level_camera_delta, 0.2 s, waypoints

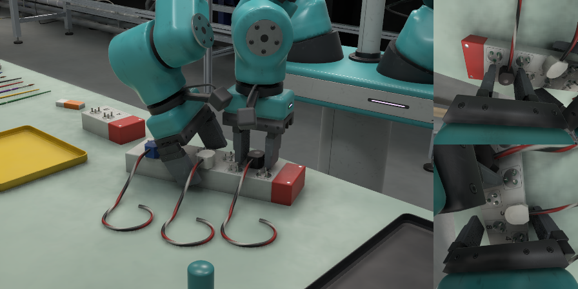R -21 371 834, 45 89 0, -39 20 -90, 93. L 64 352 809, 0 100 0, -92 0 40, 37. Camera 403, 0 38 92, 100 -1 0

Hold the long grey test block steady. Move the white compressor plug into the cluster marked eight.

R500500500500500500501 L500500500500500500499
